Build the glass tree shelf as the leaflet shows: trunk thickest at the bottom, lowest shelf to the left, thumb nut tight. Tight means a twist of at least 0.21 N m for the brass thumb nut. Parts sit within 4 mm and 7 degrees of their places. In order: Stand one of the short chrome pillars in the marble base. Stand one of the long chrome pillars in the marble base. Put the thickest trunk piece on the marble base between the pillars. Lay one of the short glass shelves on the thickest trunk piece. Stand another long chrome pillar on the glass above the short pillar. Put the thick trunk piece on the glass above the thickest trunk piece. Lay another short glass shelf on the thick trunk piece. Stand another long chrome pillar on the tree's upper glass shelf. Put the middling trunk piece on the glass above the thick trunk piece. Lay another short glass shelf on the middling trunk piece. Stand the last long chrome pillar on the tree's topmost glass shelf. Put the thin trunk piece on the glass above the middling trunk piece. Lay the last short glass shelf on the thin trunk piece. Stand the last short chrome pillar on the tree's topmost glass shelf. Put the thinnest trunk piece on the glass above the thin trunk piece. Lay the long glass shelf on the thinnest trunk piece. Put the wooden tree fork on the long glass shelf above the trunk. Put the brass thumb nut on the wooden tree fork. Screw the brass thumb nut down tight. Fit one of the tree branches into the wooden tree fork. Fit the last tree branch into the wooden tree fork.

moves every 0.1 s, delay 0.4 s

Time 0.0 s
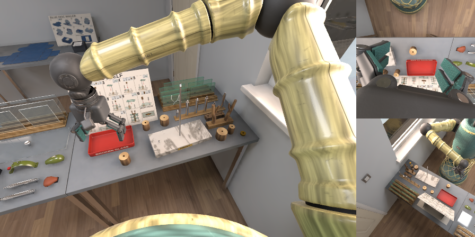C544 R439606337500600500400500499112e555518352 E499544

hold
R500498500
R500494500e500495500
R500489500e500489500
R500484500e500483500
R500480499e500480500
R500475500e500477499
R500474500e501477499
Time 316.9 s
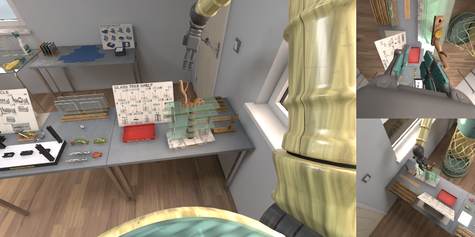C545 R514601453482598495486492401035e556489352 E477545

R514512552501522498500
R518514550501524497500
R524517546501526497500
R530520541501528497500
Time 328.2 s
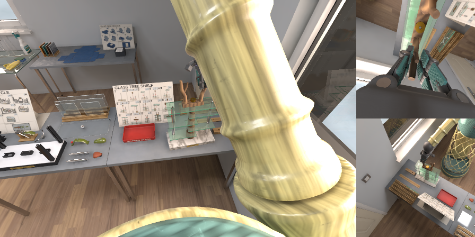C545 R533616430518598509478495598031e497486332 E477545

R501456498
R504449497499499501508
R514451495496498503500
R526458496494497504540
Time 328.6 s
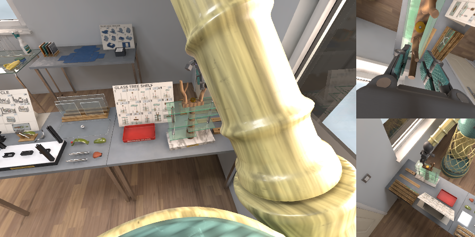C545 R533613430518598508478496598035e497485331 E477545

R534475511500498503540
R537492527506501502540
R533502528505502499500
R528504519501502496500
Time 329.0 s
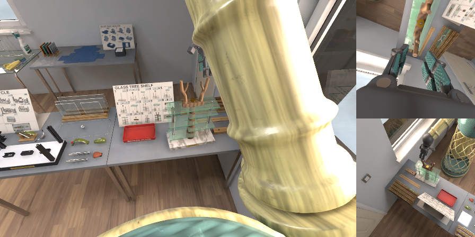C545 R536593429516598507477497597043e502476324 E477545

R519503510500501496500
R512501504499501497500
hold
R501500500
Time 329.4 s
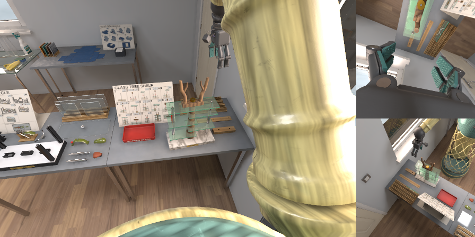C545 R550587436514599510477494597095e513474328 E477545

hold
hold
hold
hold
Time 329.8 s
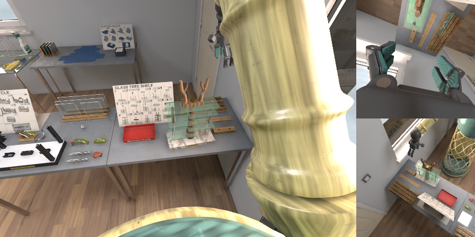C545 R556588439518598508478496598095e513477332 E477545

hold
hold
hold
hold
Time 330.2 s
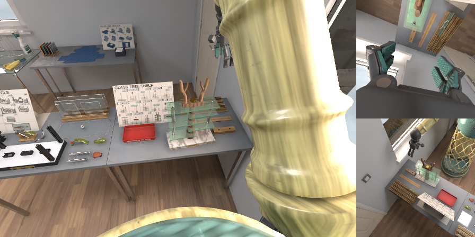C545 R556588439518598508478496598095e513477332 E477545

hold
hold
hold
hold
